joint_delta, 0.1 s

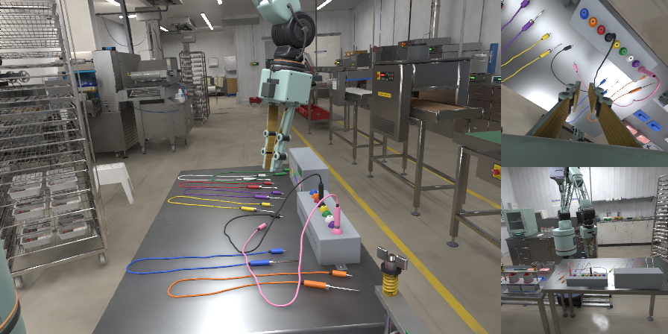R joints 61 48 97 3 47 -5, 405 -652 220, -6 20 -98, -86 -51 -5, 22. Torso joints 341. Base. Camera -520 -577 473, 96 -1 -27, -3 -100 -6

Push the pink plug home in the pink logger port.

R469498552497410465500 B500500500
